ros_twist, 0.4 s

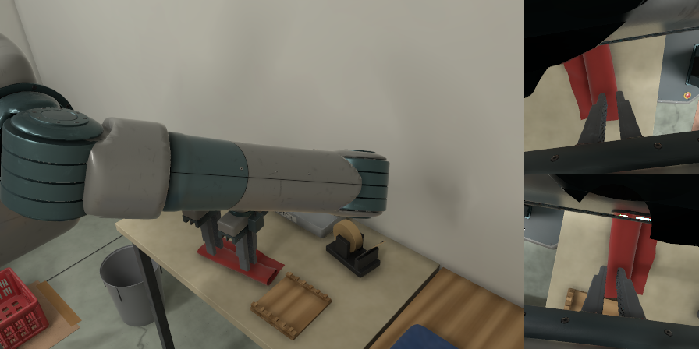R 464 -75 50, -1 0 -100, 98 20 -1, 17. L 443 26 50, 0 0 -100, -98 -20 0, 17. Base. Camera -64 -754 916, 54 61 -58, 72 -69 -6

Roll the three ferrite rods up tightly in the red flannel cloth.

right_twist: {linear: {x: -0.010, y: -0.004, z: -0.043}, angular: {x: 0.00, y: 0.00, z: 0.00}}
right_gripper: {position: 0.017}
left_twist: {linear: {x: -0.011, y: -0.002, z: -0.044}, angular: {x: 0.00, y: 0.00, z: 0.00}}
left_gripper: {position: 0.017}
cmd_vel: {linear: {x: 0.000, y: 0.000}, angular: {z: 0.000}}
